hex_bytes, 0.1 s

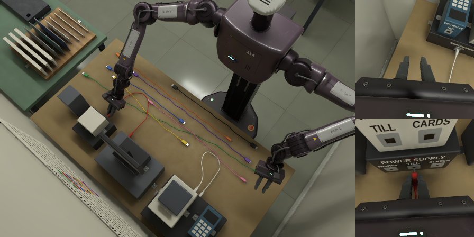R -391 1439 581, -41 77 -49, -76 0 64, 11. L 337 1252 156, -28 76 -59, -91 -1 42, 23. Base. Camera 1475, -1 93 36, 100 1 0

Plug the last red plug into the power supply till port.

816805814800800800FFF800800800800800800CA9800800800
